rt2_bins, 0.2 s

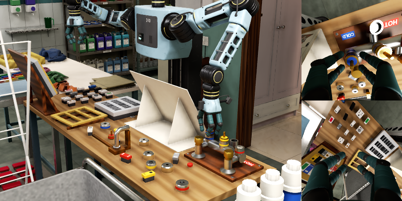R 320 -400 355, 0 0 -100, -71 71 0, 27, tips 19 -22 131, 19 22 131, -19 22 131, -19 -22 131. L 113 490 110, 0 0 -100, 17 98 0, 35, tips 18 25 131, 19 -25 131, -19 -25 131, -19 25 131. Base. Camera 1011 1592 684, -47 -83 -31, -87 50 -1

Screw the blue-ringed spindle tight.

0 128 128 128 128 128 128 193 128 128 128 128 128 128 128 128 128 128 128 128 128 128 128 128 128 213 179 128 126 128 128 129 128 128 130 128 128 126 128 128 128 128
